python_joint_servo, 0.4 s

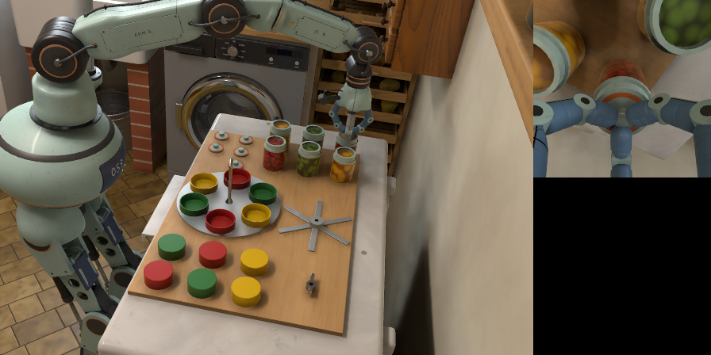R joints -17 63 41 -1 72 -73, 662 200 96, 0 1 -100, 0 100 1, 10, tips 0 -13 132, 11 6 132, -12 6 132. Torso joints 314. Base. Camera 632 -1138 885, -11 80 -59, 98 18 8
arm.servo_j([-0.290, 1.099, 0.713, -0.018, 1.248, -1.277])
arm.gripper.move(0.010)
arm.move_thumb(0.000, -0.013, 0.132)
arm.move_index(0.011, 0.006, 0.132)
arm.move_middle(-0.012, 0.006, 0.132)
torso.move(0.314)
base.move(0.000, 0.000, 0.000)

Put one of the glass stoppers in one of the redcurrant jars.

arm.servo_j([-0.290, 1.098, 0.713, -0.018, 1.248, -1.277])
arm.gripper.move(0.024)
arm.move_thumb(0.000, -0.020, 0.132)
arm.move_index(0.017, 0.010, 0.132)
arm.move_middle(-0.018, 0.010, 0.133)
